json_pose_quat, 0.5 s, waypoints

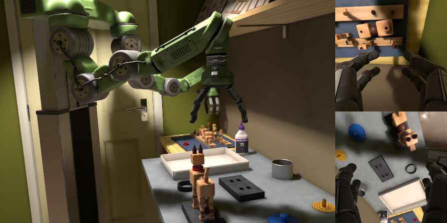R 598 -231 272, 0 0 -100, -99 -14 0, 126, tips 18 -74 147, 18 74 147, -18 74 147, -18 -74 147. L 382 630 142, 0 -1 -100, -53 85 -1, 45, tips 18 30 146, 18 -30 146, -18 -30 146, -18 30 147. Base. Camera 779 -1106 436, -36 92 -16, 93 35 -5
{"right": {"position": [0.598, -0.231, 0.272], "rotation": [0.001, 0.756, -0.654, 0.000], "gripper": 0.126, "thumb": [0.018, -0.074, 0.147], "index": [0.018, 0.074, 0.147], "middle": [-0.018, 0.074, 0.147], "ring": [-0.018, -0.074, 0.147]}, "left": {"position": [0.382, 0.630, 0.142], "rotation": [0.003, 0.276, -0.961, 0.006], "gripper": 0.045, "thumb": [0.018, 0.030, 0.146], "index": [0.018, -0.030, 0.146], "middle": [-0.018, -0.030, 0.146], "ring": [-0.018, 0.030, 0.147]}, "base": [0.000, 0.000, 0.000]}

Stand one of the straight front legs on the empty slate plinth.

{"right": {"position": [0.598, -0.231, 0.271]}, "left": {"position": [0.375, 0.641, 0.134], "rotation": [0.000, 0.315, -0.949, 0.001], "thumb": [0.018, 0.031, 0.146], "index": [0.018, -0.031, 0.146], "middle": [-0.018, -0.031, 0.146], "ring": [-0.018, 0.031, 0.146]}}
